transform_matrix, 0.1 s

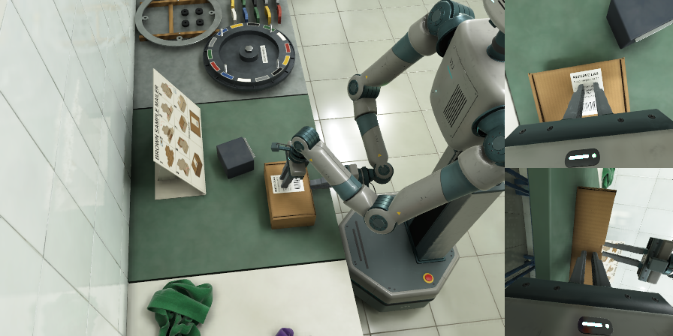R 485 -11 870, 98 -1 -17, 17 0 98, 14. L 595 -14 914, 21 -1 -98, -2 -100 1, 24. Base. Camera 801 845 2399, -6 -53 -85, -99 11 0
right matrix: 0.013 0.174 0.985 0.485 1.000 0.001 -0.014 -0.011 -0.004 0.985 -0.174 0.870; gripper: 0.014
left matrix: 0.977 -0.024 0.213 0.595 -0.021 -1.000 -0.012 -0.014 0.213 0.007 -0.977 0.914; gripper: 0.024
base: 0.000 0.000 0.000

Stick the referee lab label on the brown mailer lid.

right matrix: 0.014 0.177 0.984 0.487 1.000 -0.001 -0.014 -0.012 -0.001 0.984 -0.177 0.870
left matrix: 0.979 -0.022 0.203 0.562 -0.020 -1.000 -0.011 -0.014 0.203 0.007 -0.979 0.910; gripper: 0.023
